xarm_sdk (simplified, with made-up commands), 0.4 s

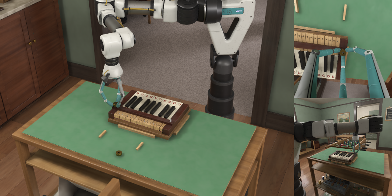R 359 -557 85, 0 0 -100, -79 -61 0, 19, tips 0 -16 199, 13 8 198, -14 8 199. Base. Camera 1845 -456 1072, -84 2 -54, 4 100 -3
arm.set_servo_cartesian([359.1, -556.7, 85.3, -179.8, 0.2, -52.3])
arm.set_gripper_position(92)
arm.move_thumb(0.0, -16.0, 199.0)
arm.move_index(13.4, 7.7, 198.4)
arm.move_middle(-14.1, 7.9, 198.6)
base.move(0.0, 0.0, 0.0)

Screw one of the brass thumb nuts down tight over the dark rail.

arm.set_servo_cartesian([358.5, -556.3, 85.8, -179.7, 0.3, -44.2])
arm.set_gripper_position(105)
arm.move_thumb(0.0, -17.0, 199.0)
arm.move_index(14.8, 8.8, 198.5)
arm.move_middle(-15.3, 9.2, 198.9)
base.move(0.0, 0.2, 0.0)
